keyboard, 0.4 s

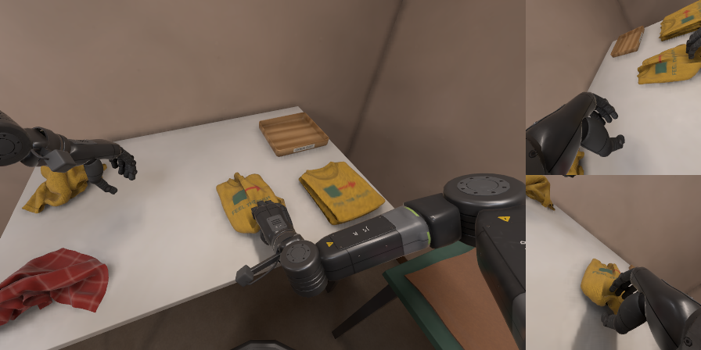R -4 522 314, -15 90 40, -32 -43 85, 42, tips 15 18 124, 21 75 125, 4 75 125, -13 75 122, -27 76 109. L -329 384 349, 0 100 0, -42 0 -91, 32, tips 15 -23 124, 21 -70 125, 4 -71 125, -13 -71 121, -28 -73 109. Base. Head 0 42. Camera 1347, 0 72 69, 100 0 0

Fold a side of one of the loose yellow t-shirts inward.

R> d3 r3 s4 k2 l1 x1
